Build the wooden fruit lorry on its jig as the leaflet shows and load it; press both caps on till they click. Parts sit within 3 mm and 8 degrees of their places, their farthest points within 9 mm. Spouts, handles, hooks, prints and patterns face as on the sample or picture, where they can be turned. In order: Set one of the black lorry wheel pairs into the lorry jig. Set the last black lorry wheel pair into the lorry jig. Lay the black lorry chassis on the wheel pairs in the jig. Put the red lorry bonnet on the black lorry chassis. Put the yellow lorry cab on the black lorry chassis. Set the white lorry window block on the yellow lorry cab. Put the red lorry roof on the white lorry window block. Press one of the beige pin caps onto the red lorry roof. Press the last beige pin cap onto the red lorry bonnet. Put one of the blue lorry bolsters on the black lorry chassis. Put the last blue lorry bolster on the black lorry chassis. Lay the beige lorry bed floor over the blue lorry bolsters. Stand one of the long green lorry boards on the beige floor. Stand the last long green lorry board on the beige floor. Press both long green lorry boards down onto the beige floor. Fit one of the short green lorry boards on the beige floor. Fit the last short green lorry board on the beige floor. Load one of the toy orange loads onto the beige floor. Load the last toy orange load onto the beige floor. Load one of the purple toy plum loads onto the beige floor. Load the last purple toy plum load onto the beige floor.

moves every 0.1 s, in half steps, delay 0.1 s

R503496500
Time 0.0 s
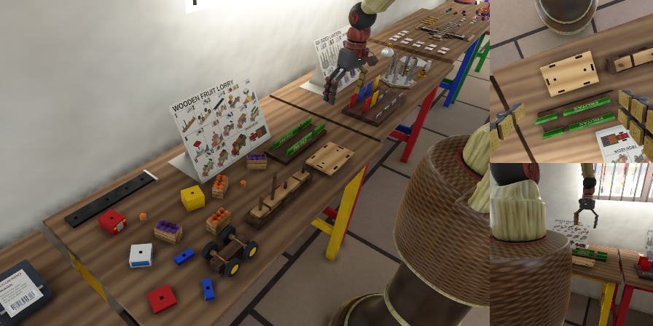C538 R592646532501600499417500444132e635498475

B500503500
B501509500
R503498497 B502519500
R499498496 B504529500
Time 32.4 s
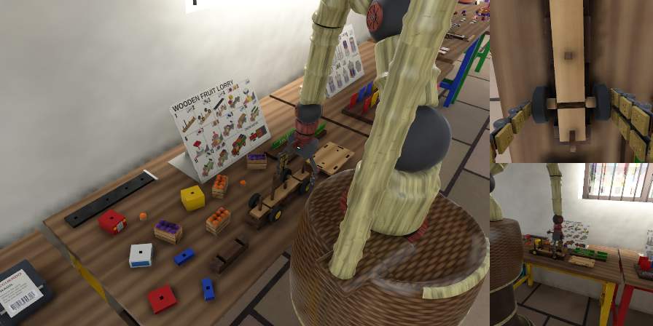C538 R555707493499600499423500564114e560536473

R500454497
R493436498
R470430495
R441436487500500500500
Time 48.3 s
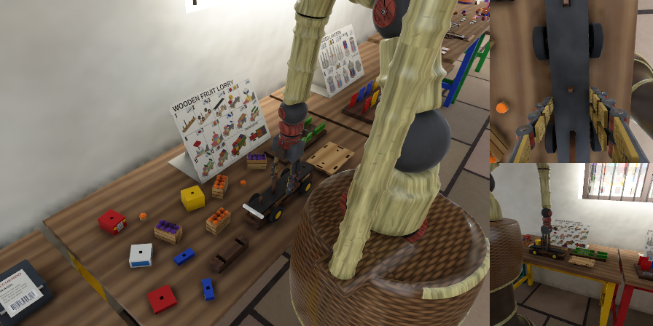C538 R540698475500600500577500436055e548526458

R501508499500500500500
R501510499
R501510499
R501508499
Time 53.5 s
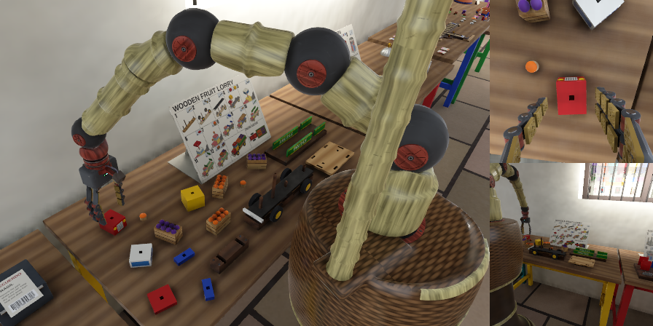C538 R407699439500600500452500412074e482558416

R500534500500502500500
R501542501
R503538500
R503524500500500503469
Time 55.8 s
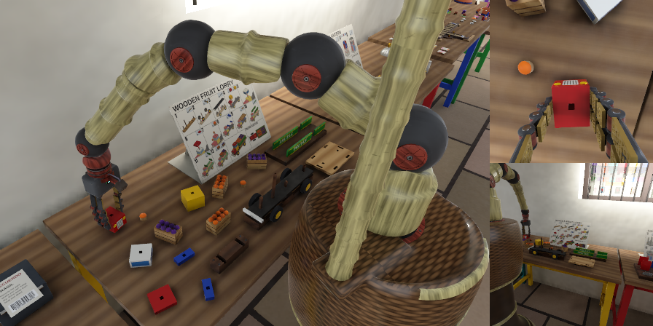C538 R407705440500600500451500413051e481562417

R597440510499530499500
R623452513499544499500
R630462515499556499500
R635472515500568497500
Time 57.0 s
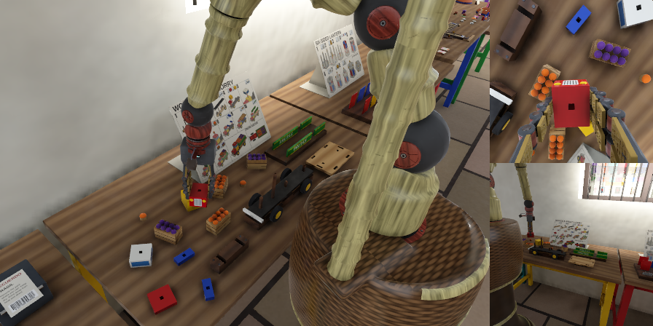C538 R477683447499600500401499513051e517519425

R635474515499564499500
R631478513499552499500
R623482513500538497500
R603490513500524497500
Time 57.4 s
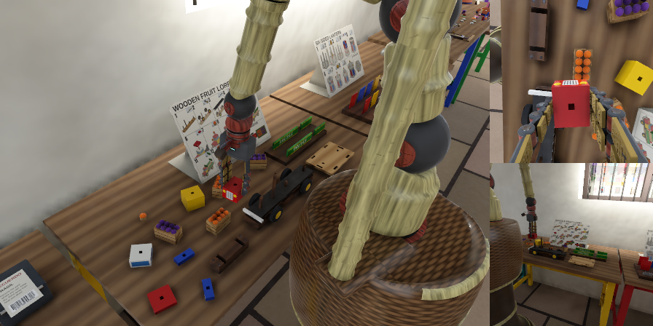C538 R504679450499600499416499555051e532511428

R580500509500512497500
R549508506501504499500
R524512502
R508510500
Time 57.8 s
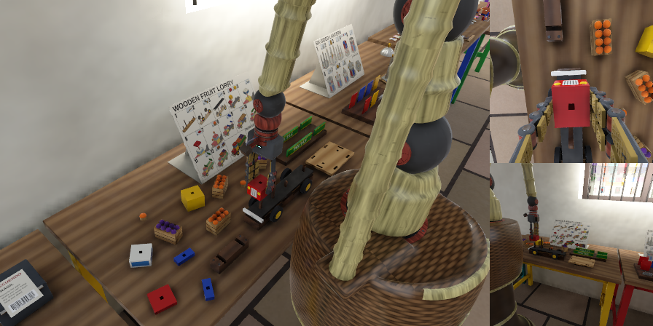C538 R520679452499600500423500564051e540509431

hold
R503496500500500500500
hold
hold
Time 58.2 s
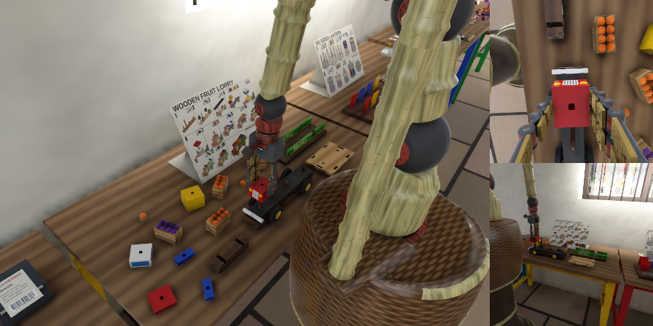C538 R521680452500600500423500564051e540510432

R503500500
R503504503501500499500
R504508502
R504508502501500499500
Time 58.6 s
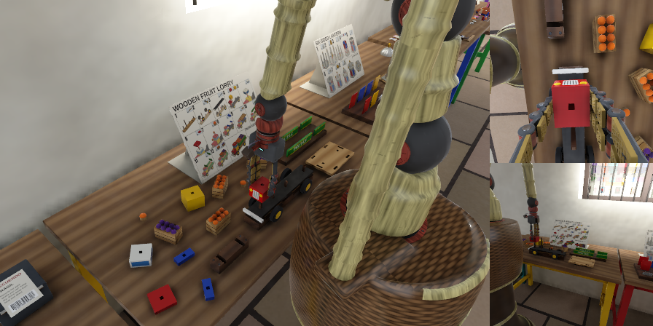C538 R521681452500600500423500564051e539511432

R504508502
R504508502
R503510500
R501508499
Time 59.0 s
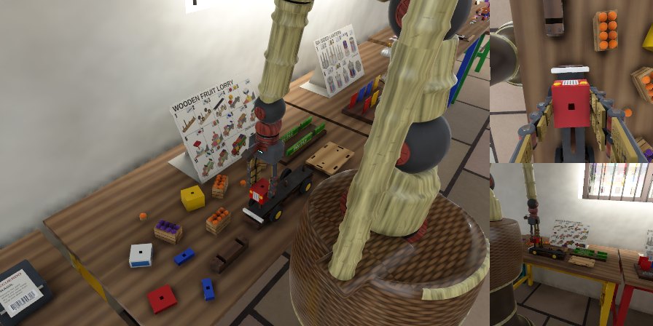C538 R522683453501600501423500564051e538512433

R501506499
R504502499
hold
hold
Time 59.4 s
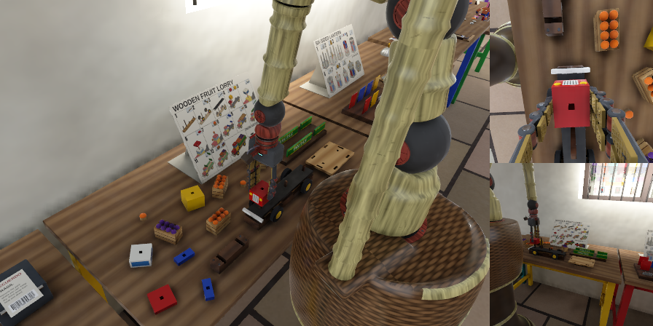C538 R521685453501600501423500564051e537514434

hold
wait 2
Re486502511
R503498500
hold
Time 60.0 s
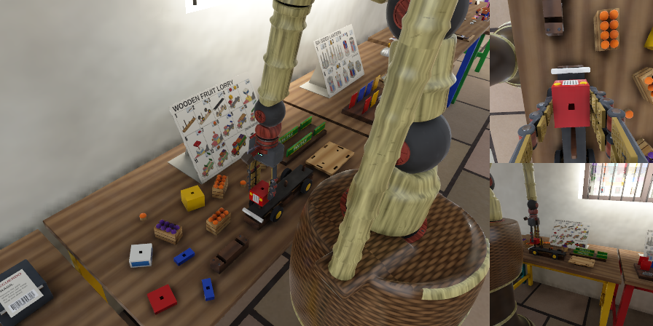C538 R521685453501600501423500564051e537514434

hold
hold
R501504499
R501512499
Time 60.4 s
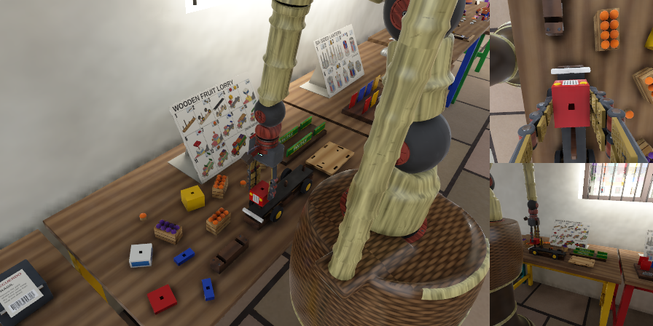C538 R522685453501600501423500564051e537514435

R503526500
R503534500
R504536499
R501530499
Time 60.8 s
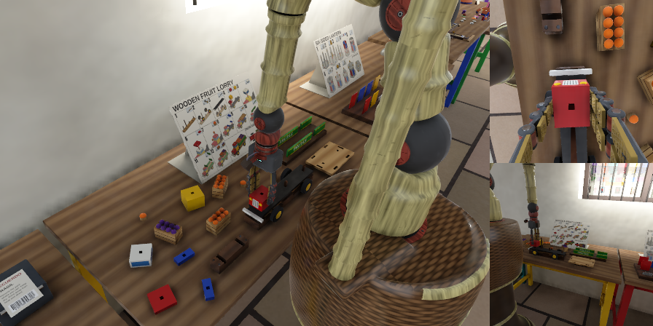C538 R521691453501600501423501564051e534519437

R503520497
R504512499
R503502500
hold
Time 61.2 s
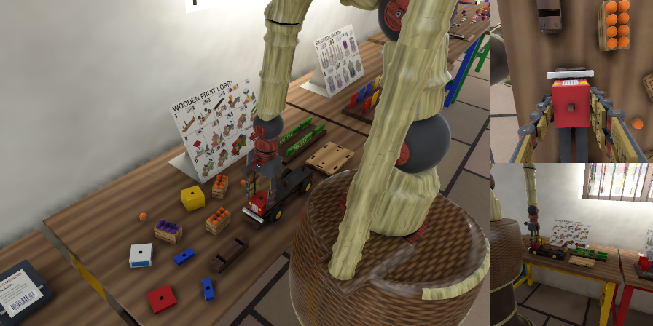C538 R521696453501600501423500564051e533523439

hold
R501498499500500500511
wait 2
R504498499
hold
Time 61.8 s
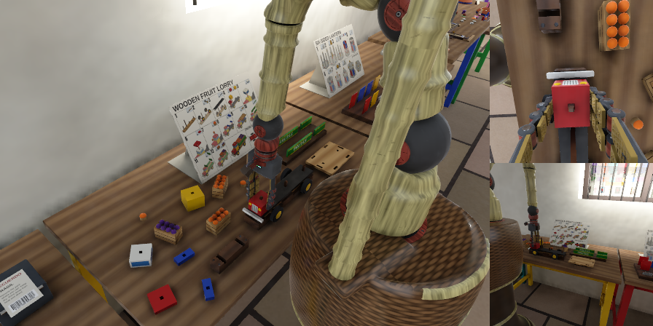C538 R521696453501600501423500564052e533524439

hold
hold
hold
R503492500
R503482500
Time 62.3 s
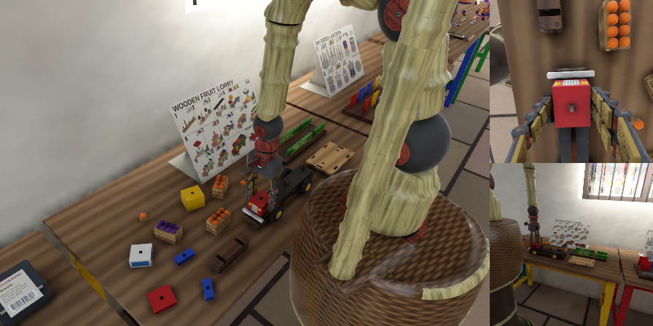C538 R522696453501600501423500564062e533524439

R501468499500500500518
R499452499
R480446505500502500500
R454452513500504500500
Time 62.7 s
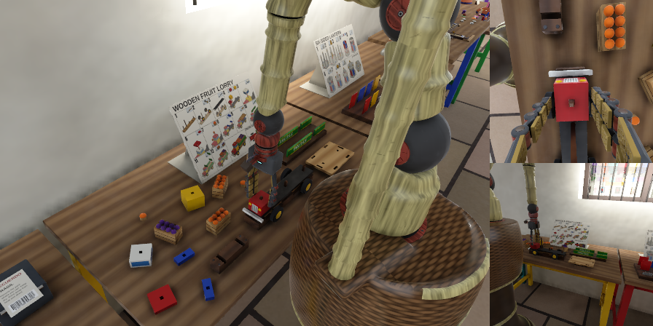C538 R521691453501600501423500564062e535519437

R429468521500510500500
R407484527500516500500
R393496530499522501500
R390502530499524501500
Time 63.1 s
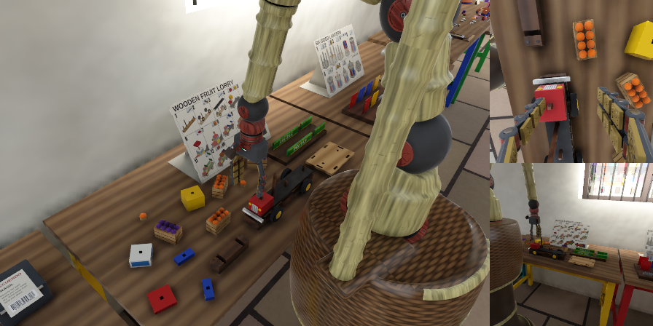C538 R508684456502600501428500569080e531515433

R393504530500524503500
R396506530500524503500
R397510528498522504500
R397516528498520504500
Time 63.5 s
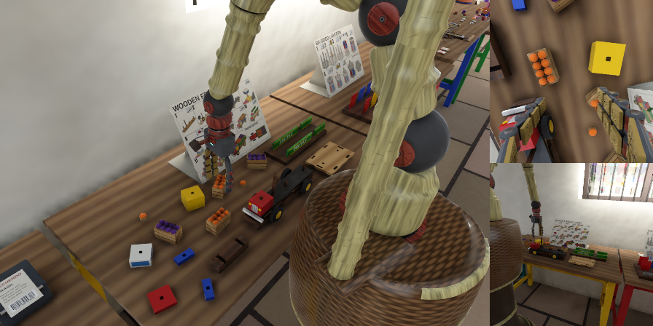C538 R486685463502600500440501580080e521521434

R412528523500516503500
R433538519501510501500
R463540510
R486532505501502504500
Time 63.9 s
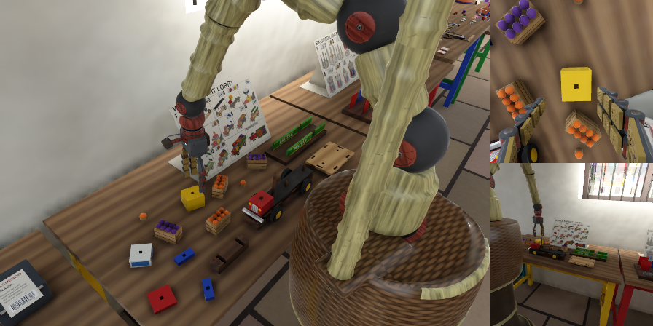C538 R467691468502600499450501586080e511532436

R501518501
R507506499
R504498499
hold
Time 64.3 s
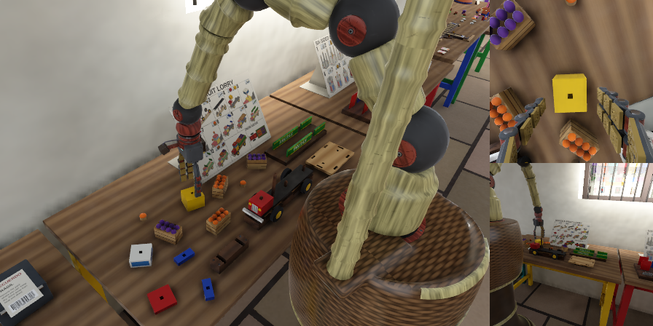C538 R465696468500600500451500587080e509536438

hold
hold
R503504500
R504516499
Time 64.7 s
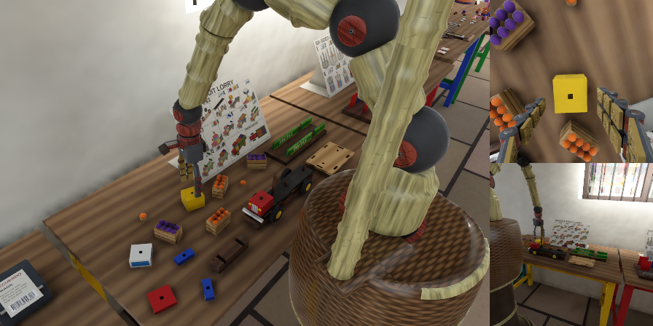C538 R465697468500600500451500587080e509536438

R503532497500502500500
R503542497
R501538499
R504526499500500500469
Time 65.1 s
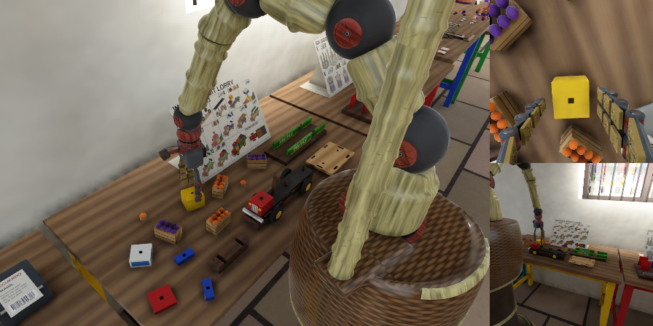C538 R465703468500600500451500587080e506541439

R503510500
R504504499
hold
hold
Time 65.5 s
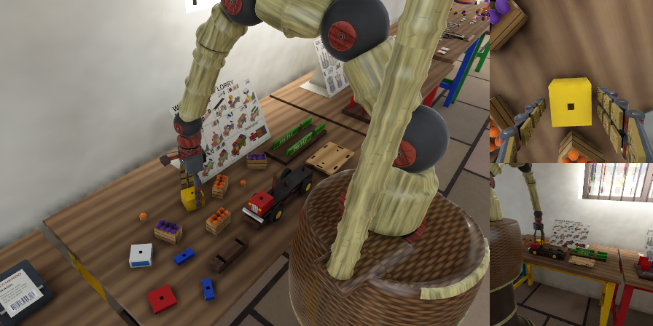C538 R465707468500600500451500587080e505544440

hold
hold
hold
hold
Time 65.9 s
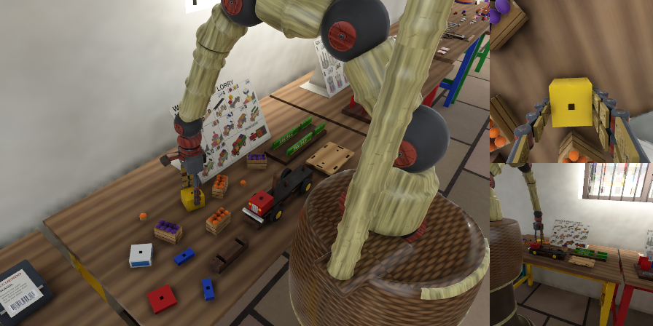C538 R465707468500600500451500587058e505544440

hold
R503486500
R506472500
R514448500500498500500
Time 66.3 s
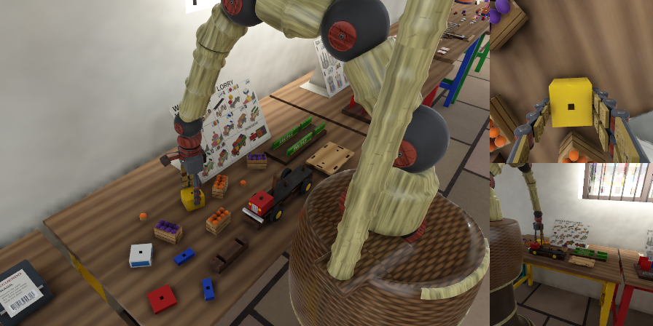C538 R465707468500600500451500587057e505544440

R531432498500496500500
R557416496500492500500
R584412495500486500500
R606414496500482500500
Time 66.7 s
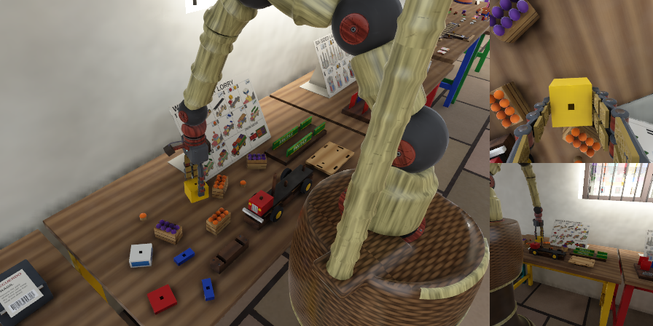C538 R471695468500600500449500586057e512533438

R619422498499480499500
R625428495500478497500
R625430495500476497500
R625430495500476497500
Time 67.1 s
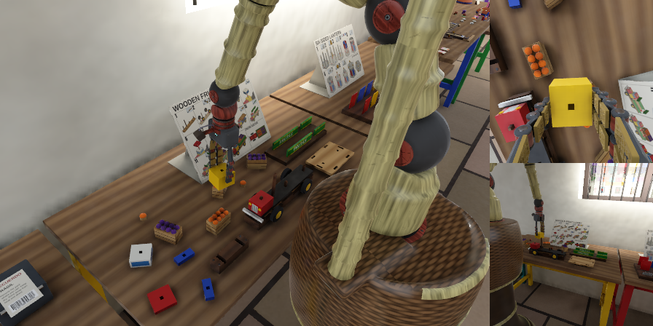C538 R493679467499600500438499578057e529516435

R625432495499478496500
R620438496499480496500
R612448496500484497500
R593470497500490497500
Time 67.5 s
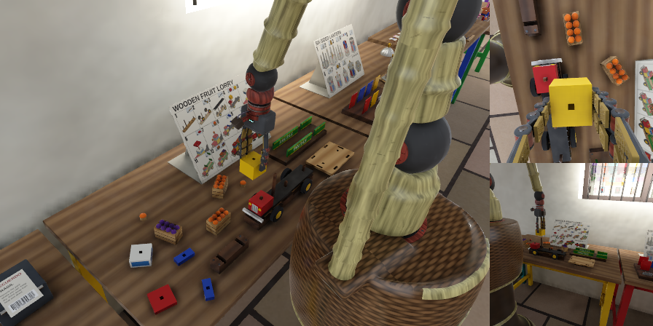C538 R517666466499600500426499568057e547503429

R572492498
R544512500
R520520501
R506514500500498500500
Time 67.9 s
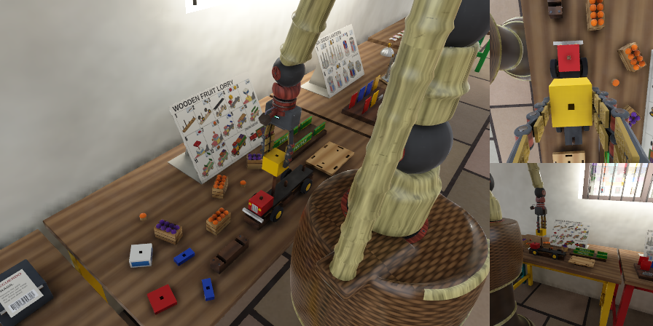C538 R532663465500600500424500565057e556499427

hold
hold
hold
hold
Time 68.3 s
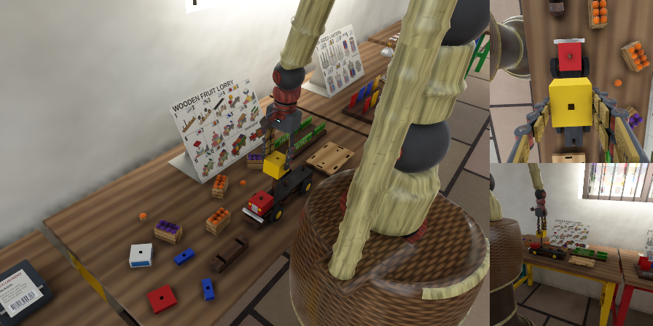C538 R532665465500600500423500564057e555501429

R501500501
R500504500
R501508499
R500508497501500499500
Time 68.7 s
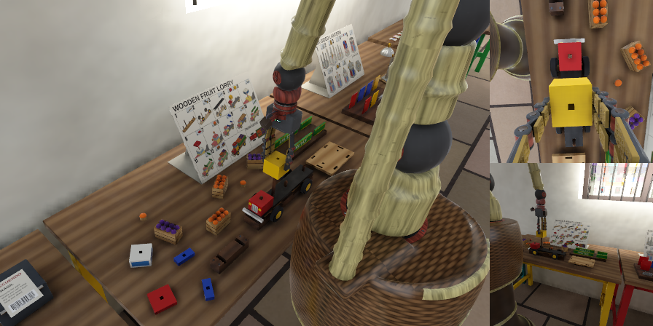C538 R532666465500600500423500564057e555501429

R501506499
R501506499
R504508499
R504508499
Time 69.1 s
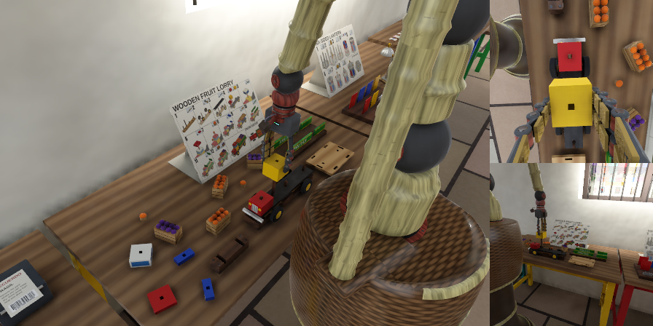C538 R532668465501600501423500564057e553502430

R503506500
hold
R501498499
hold
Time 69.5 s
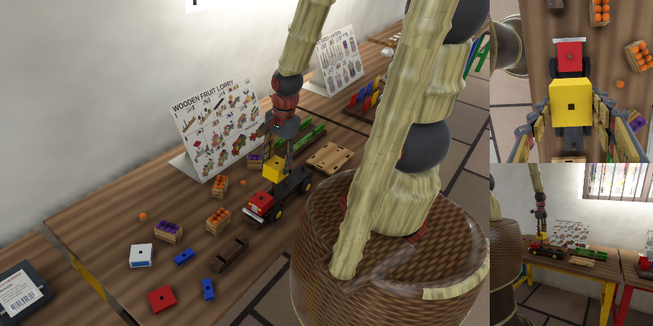C538 R532670465501600500423500564057e553504432

hold
R503506500
R503518500
R503532500
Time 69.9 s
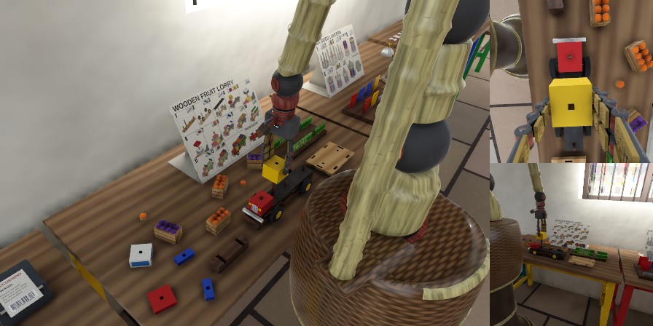C538 R532670465500600501423500564057e552504432

R503540500
R503548497
R503548497
R501546499
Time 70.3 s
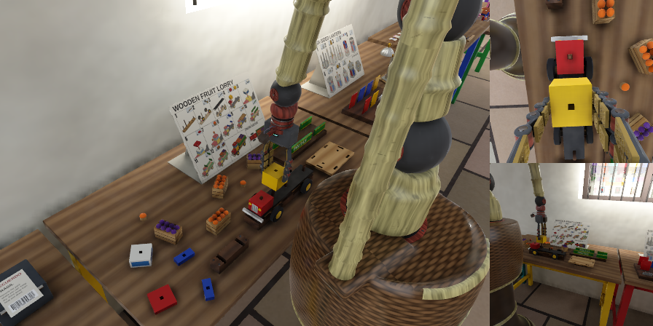C538 R532679465501600500423500564057e549510438

R503546497
R503544500
R504540499
R503528500
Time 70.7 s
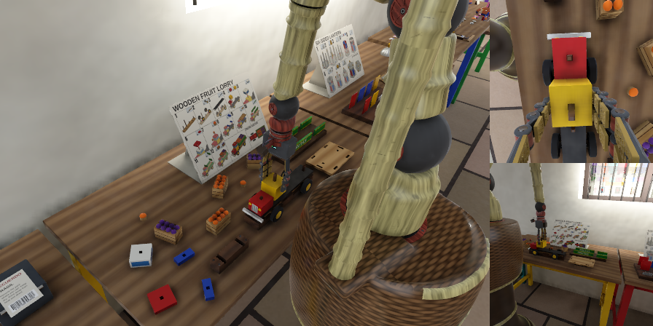C538 R532689465501600500423500564057e545518444

R501516499
R501506499
hold
hold
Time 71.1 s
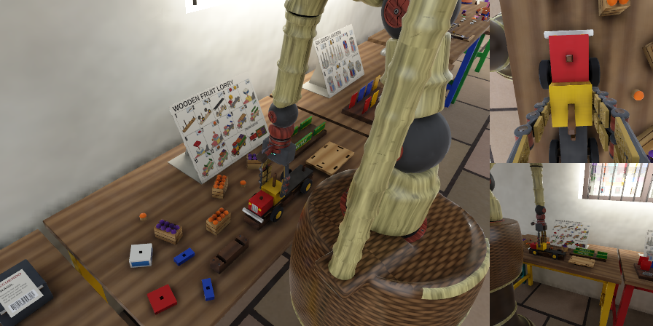C538 R532694465501600500423500564057e543522447

R503498500500500500511
hold
hold
hold
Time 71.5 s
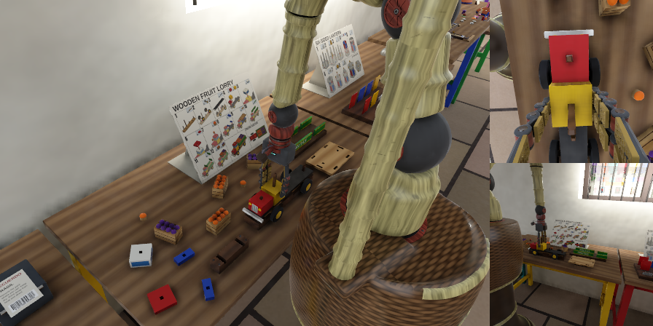C538 R532694465501600500423500564057e543522447

hold
R501496499
R501494499
R503486497
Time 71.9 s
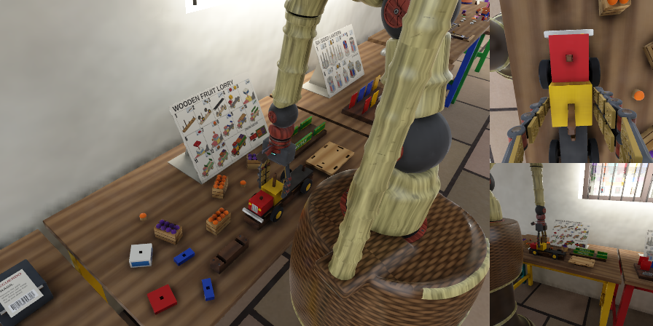C538 R532694465501600500423500564069e543522447

R501474499500500500512
R500456497
R492444494
R468448481500498500500
